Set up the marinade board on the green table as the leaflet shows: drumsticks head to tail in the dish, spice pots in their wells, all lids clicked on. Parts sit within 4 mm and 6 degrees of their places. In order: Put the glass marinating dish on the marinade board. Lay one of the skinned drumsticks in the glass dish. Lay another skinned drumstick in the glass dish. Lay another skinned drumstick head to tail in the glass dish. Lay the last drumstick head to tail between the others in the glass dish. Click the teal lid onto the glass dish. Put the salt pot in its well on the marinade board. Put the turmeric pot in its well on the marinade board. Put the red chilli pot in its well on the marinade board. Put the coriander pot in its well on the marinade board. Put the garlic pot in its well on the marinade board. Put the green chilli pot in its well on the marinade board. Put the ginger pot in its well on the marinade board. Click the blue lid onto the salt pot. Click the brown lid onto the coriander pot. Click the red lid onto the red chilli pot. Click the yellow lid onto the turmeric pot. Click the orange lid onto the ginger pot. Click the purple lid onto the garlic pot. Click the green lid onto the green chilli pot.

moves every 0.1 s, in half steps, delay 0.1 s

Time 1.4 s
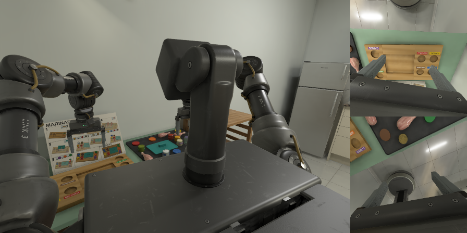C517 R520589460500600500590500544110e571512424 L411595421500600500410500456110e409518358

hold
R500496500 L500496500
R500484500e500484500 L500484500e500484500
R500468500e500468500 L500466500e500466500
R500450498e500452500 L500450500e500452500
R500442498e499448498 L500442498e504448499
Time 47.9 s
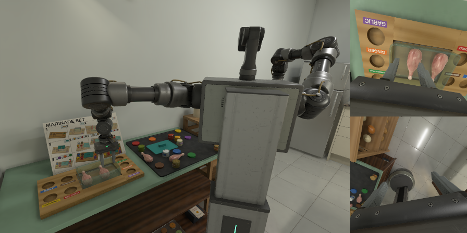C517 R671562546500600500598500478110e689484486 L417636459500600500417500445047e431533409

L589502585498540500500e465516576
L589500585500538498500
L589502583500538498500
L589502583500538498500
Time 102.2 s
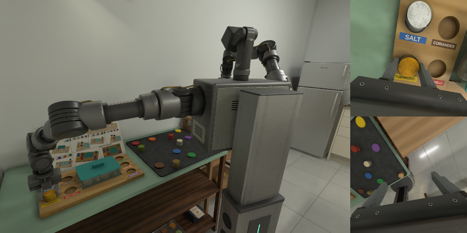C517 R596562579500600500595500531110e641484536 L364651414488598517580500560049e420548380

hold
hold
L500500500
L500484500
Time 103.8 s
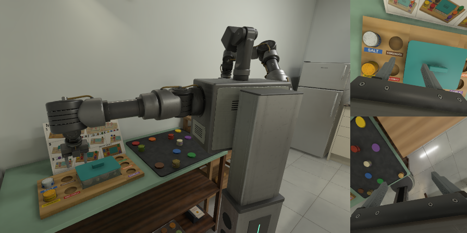C517 R596562579500600500595500531110e641484536 L381630445485597521582500557066e420545380

L570506601504504501500
L574506602
L575508598504504501500
L577506599503504503500
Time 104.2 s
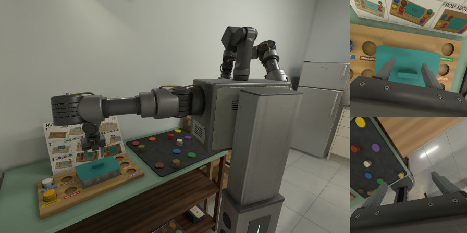C517 R596562579500600500595500531110e641484536 L396631467485596523583499555066e415543392

L576506596503504503500
L578506597504504501500
L578506597504504501500e489494608
L578506595e497492616
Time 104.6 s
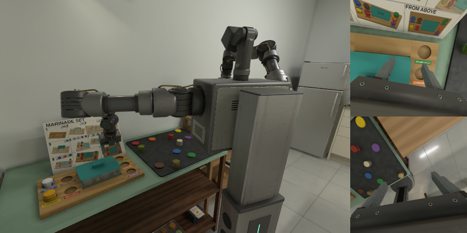C517 R596562579500600500595500531110e641484536 L411633485484595526585500553066e411543409

L576504594503502503500e503494618
L579506593504504501500e508498615
L579508593504504501500
L578506595503504503500
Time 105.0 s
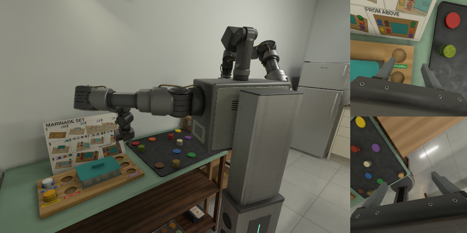C517 R596562579500600500595500531110e641484536 L426634504484595528586499552066e411542432

L578506595
L580506595504504501500
L581506593504504501500
L581506591504504501500e552502609
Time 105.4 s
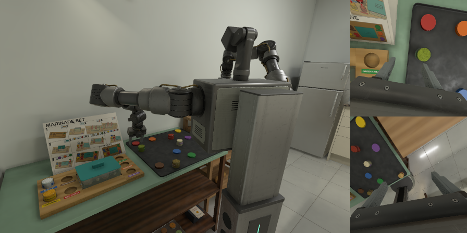C517 R596562579500600500595500531110e641484536 L440635522483594531587499550066e417543455

L581506593503502503500
L580506595503502503500
L581506593503504503500
L583506594504504501500
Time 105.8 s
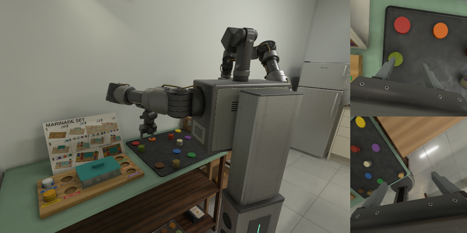C517 R596562579500600500595500531110e641484536 L456637540482593533588500548066e428544476

L579506591504504501500
L581504593506502501500
L581506591505502503500
L581506591503504503500
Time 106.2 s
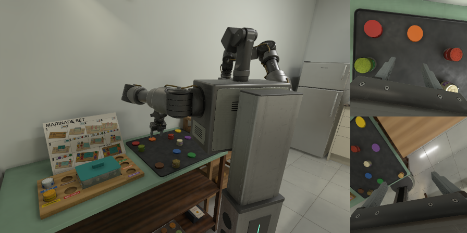C517 R596562579500600500595500531110e641484536 L471638558482592535589499546066e443547492

L581506591503504503500e598510562
L579506593504504501500e605512558
L581506593506504501500e613512554
L572506585
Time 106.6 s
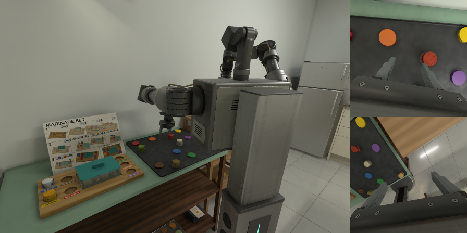C517 R596562579500600500595500531110e641484536 L486639576482591537590500544066e462550505

L560502568504502501500
L537500544
L516500520
hold
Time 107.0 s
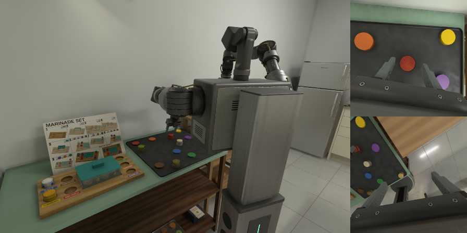C517 R596562579500600500595500531110e641484536 L497640587482590539590500543066e480552512

hold
hold
hold
hold
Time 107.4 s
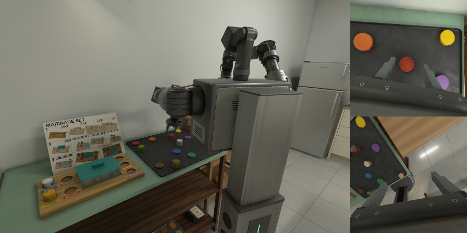C517 R596562579500600500595500531110e641484536 L497640588482590539590499543066e481553512

L500518500
L498538500501500502500
L498550500
L498546501
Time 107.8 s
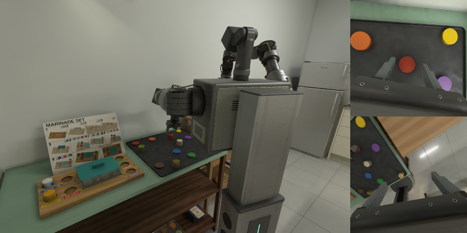C517 R596562579500600500595500531110e641484536 L496644588481590539590500543066e482555512

L500538500
L500530498
L500516500
hold
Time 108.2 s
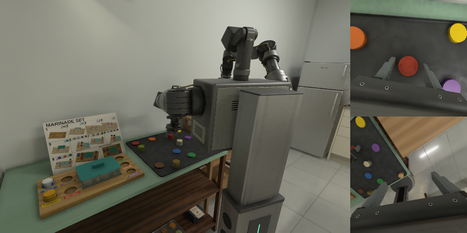C517 R596562579500600500595500531110e641484536 L496651588481590540590500543066e485560511

hold
L500500500500500500471
hold
hold
hold
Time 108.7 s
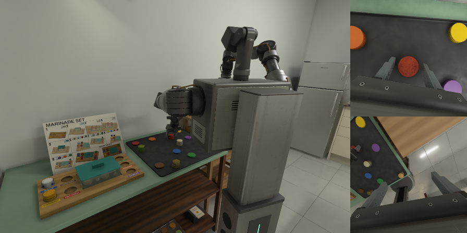C517 R596562579500600500595500531110e641484536 L496652588481590540590500543062e485561511

hold
hold
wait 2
L494476492
L483454484500496500500
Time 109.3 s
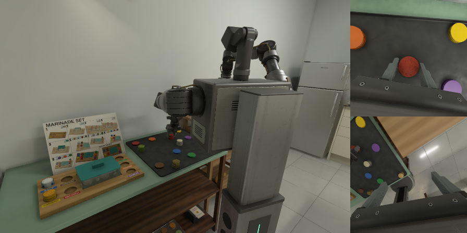C517 R596562579500600500595500531110e641484536 L496652588481590540590500543049e485561511

L456444461500486500500
L431452436498478500500
L412466419498474500500
L409476415500474500500
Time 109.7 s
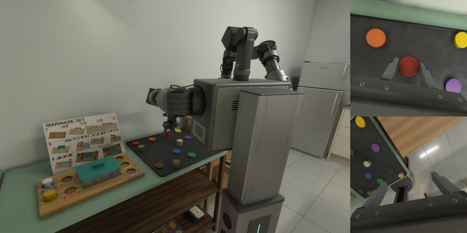C517 R596562579500600500595500531110e641484536 L487643579477590538586500552049e473555509

L408484412500472500500e406480455
L407486414500472500500
L407486414498472500500
L406488412498472500500
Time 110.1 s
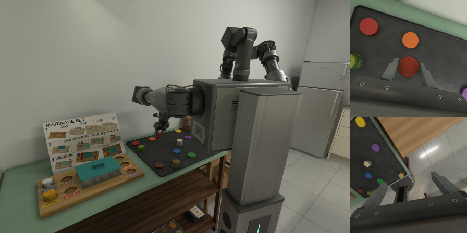C517 R596562579500600500595500531110e641484536 L470639563471590533575500566049e455551501

L406488410498470500500
L406488410500470500500e433476443
L408486412500472500500e440466442
L408486412500472500500e441466439
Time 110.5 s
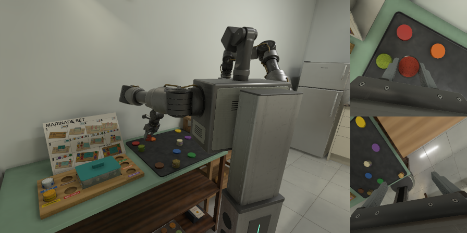C517 R596562579500600500595500531110e641484536 L452637546466590527561499579049e440548489

L410488413498472500500
L408490410498472500500e446476432
L408486410500472500500e448468432
L409488408500470502500
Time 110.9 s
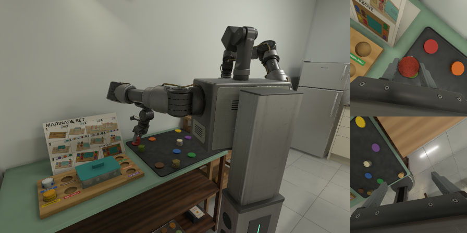C517 R596562579500600500595500531110e641484536 L435635529462590520546500589049e429543477

L413488407500470502500
L415484408498472500500
L415486408498472500500
L416488406500472500500
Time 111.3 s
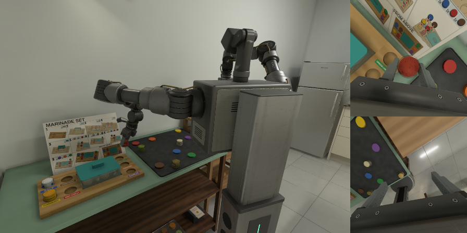C517 R596562579500600500595500531110e641485536 L418632512458590513528500596049e420540462

L418488402500472500500e466494408
L421486401500472500500e471494407
L423486399500472502500e479492409
L426488396500470502500
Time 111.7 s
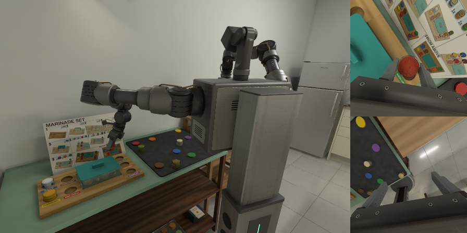C517 R596561579500600500595500531110e641484536 L403630493457590505510500600049e413538443

L430486395500472500500
L437486394500472500500
L442488390500472500500
L447486385500472502500
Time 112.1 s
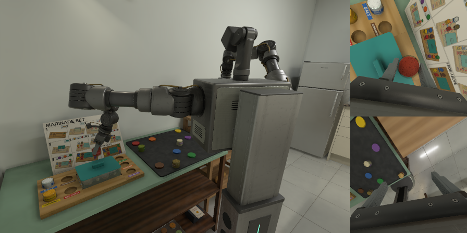C517 R596562579500600500595500531110e641484536 L390628473457590496491500600049e411539425

L458486381500472500500
L472488384498474500500
L484492414498482500500
L492494447500490502500
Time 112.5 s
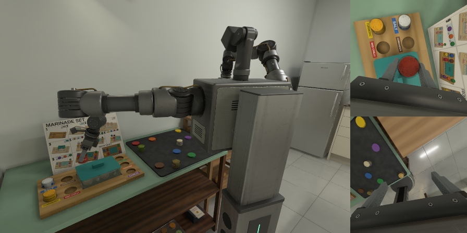C517 R596562579500600500595500531110e641484536 L383626451459590489474500596049e412542405

L497498470500494502500
L498498475500494500500
L496498472500494500500
L495496470500494500500
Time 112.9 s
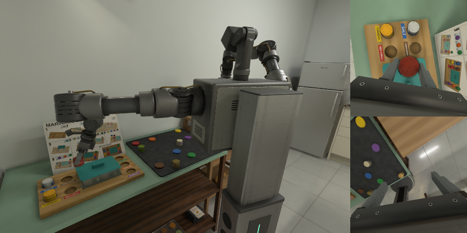C517 R596562579500600500595500531110e641484536 L382625444459590487469500595049e414543398

L495496470500494502500e505500481
Re502498500 L496496472500494500500e504490482
L498498465500492500500
L493502433498486500500
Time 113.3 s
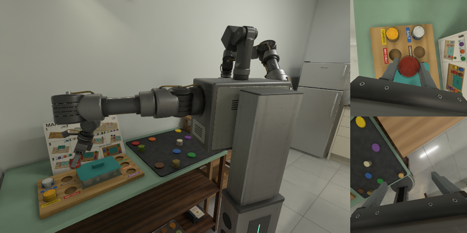C517 R596562579500600500595500531110e641484536 L381625439459590485466500594049e415543394

Re500500498 L488514411500482500500e520484443
L490552430
L496588466500494500500
L500592498
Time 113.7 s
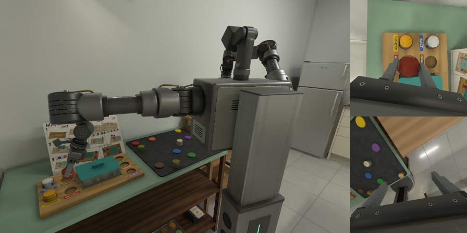C517 R596562579500600500595500531110e641484536 L379629426461590481457500590049e417540386

L501574504
L501538502
hold
hold
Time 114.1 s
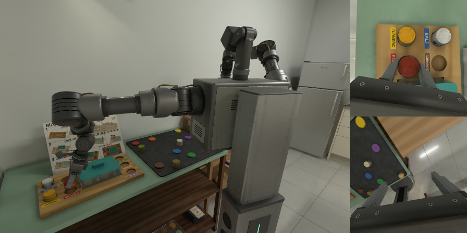C517 R596562580500600500595500531110e641484536 L379644426461590481457500590049e415543391

hold
L500502502
L500512502
L500522500
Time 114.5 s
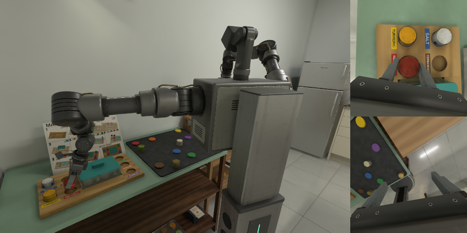C517 R596562579500600500595500531110e641484536 L379644425461590481457500590049e415543391

L500526498
L500522498
L500520498
L500518500
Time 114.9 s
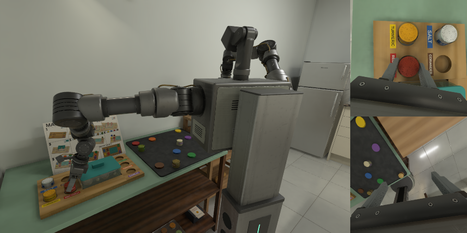C517 R596562579500600500595500531110e641484536 L379648425461590481457500590049e415544394

hold
hold
L502500500
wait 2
L500500500500500500511
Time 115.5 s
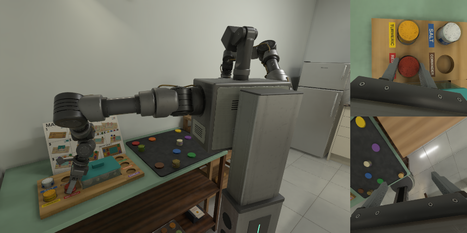C517 R596562579500600500595500531110e641484536 L379650425461590481457500590049e414544395

hold
hold
hold
L500484500
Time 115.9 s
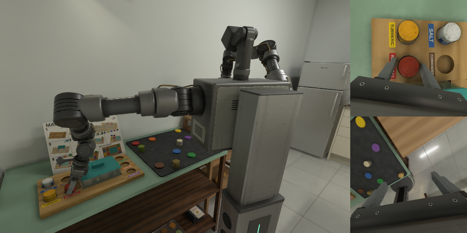C517 R596562579500600500595500531110e641484536 L379651425461590481457500590060e414544395

L502458500
L501428506
L501410515
L500420543
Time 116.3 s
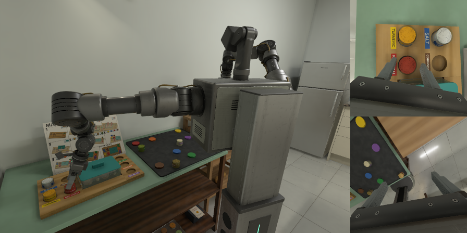C517 R596562579500600500595500531110e641484536 L379642426461590481457500590060e415543391

L501450581500498498500
L500482611500498498506
L499496623500498498500
L501502624500498498500
